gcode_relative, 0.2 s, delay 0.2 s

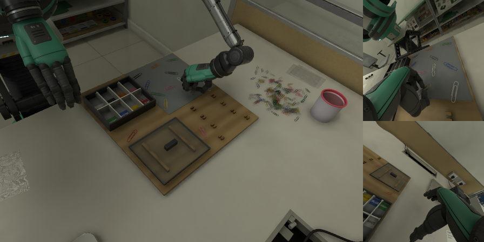R 431 10 207, 0 0 -100, 100 0 0, 96, tips 15 -12 123, 21 106 124, 4 106 125, -13 107 122, -28 104 102. L 478 392 30, -3 -1 -100, 86 51 -3, 0, tips 18 -34 106, 19 -56 108, 7 -43 71, -10 -40 63, -21 -39 56. Camera 892 -104 609, -43 49 -75, 64 76 13

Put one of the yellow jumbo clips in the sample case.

T1 G91 G1 X-0.1 Y-0.1 Z0.0
T2 G91 G1 X-11.5 Y-41.7 Z17.5 A-0.1 B0.4 C12.5 S0.3
T2 M100 (index) 0.0 0.0 1.0
T2 M100 (middle) 0.0 0.0 -1.6
T2 M100 (ring) 0.1 0.1 -1.7
T2 M100 (little) -0.5 -0.1 -1.5
